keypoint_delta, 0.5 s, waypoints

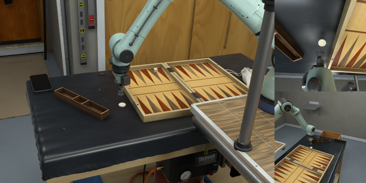R -46 615 1151, 0 100 0, 78 0 62, 40. Camera 670, 1 46 89, 100 -3 0

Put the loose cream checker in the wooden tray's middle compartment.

R506548505499500500499500500
